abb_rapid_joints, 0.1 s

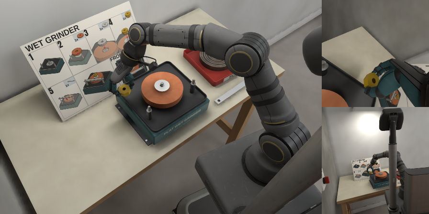R joints -16 37 19 74 18 57 -71, 465 319 144, 1 -12 -99, -6 99 -12, 34, tips 13 15 104, 20 62 105, 5 63 105. Torso joints 503. Base. Camera -126 464 881, 52 -25 -81, -42 -91 2
MoveAbsJ [-16.4,37.0,19.4,74.0,17.9,57.3,-70.6], vmax, fine, tool0;
g_MoveTo 34.5;
Set_thumb [12.7,15.4,104.5];
Set_index [19.9,62.5,105.4];
Set_middle [5.5,62.5,105.2];
Set_torso [503.3];
Set_base [0.0,0.0,0.0];

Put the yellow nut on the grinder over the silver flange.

MoveAbsJ [-11.6,35.9,21.9,73.5,17.7,66.0,-81.8], vmax, fine, tool0;
g_MoveTo 19.0;
Set_thumb [13.7,29.4,101.5];
Set_index [18.9,55.5,104.4];
Set_middle [5.5,56.5,103.2];
Set_base [0.0,-0.1,0.0];
